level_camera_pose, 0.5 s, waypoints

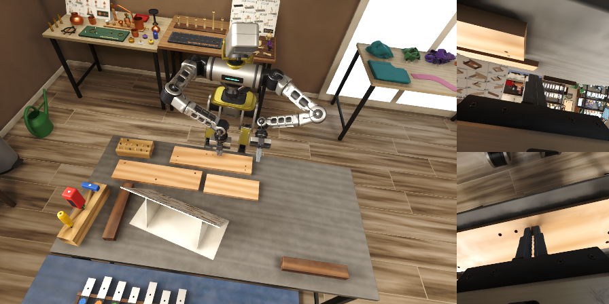R 36 1119 886, -1 100 0, 99 1 -12, 6. L 245 1095 832, -10 50 -86, 99 0 -12, 0. Base. Camera 1921, 6 78 62, 100 -8 0
R509780471499600500599501488006 L561774458490550414599500488000 B500500500

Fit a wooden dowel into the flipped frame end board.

R509785471500600500599500488000
